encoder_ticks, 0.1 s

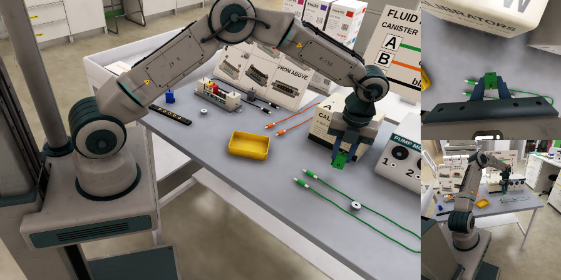R joints -11 51 -32 72 27 64 -76, 687 -78 77, 1 -1 -100, 79 -61 1, 27. Torso joints 534. Base. Camera 163 -617 637, 20 75 -62, 97 -23 4
1925,2628,1679,2863,2358,2780,1186,27,534,0,0,2048

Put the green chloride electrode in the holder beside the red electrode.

1843,2567,1637,2932,2359,2790,1276,0,534,0,0,2048
